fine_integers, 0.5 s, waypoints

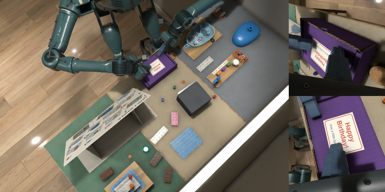R 429 -37 71, -9 63 -78, 98 19 4, 0. L 383 44 68, 25 -67 -70, -13 70 -71, 0. Base. Camera 878 -175 1190, -27 6 -96, 38 92 -5
42929,-3679,7111,-16156,-19998,-6231,0,38295,4436,6785,-3242,27260,-11152,0,0,0,0

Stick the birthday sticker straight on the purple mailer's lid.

43085,-3886,8410,-16259,-19951,-6243,4000,38304,4429,7993,-3303,27381,-11083,4000,-1,-1,0
